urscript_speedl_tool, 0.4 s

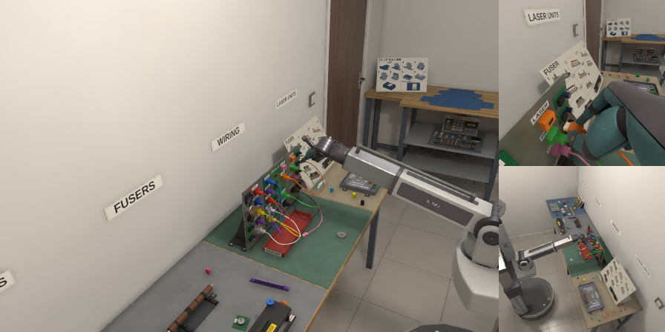R 206 841 1595, -55 76 34, 52 0 85, 0, tips 19 35 122, 16 61 122, 7 33 70, -8 29 65, -16 31 57. Base. Camera 1964, -3 47 88, 100 6 0

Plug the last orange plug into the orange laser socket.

speedl(in_tool([0.031, 0.005, 0.030, -0.03, -0.01, 0.03]), a=5)
rq_move(255)
set_thumb([0.000, -0.006, 0.002])
set_index([-0.001, 0.006, 0.002])
set_middle([0.000, 0.000, 0.000])
set_ring([-0.002, -0.001, -0.002])
set_little([-0.002, 0.002, -0.002])
set_base([0.000, 0.000, 0.000])
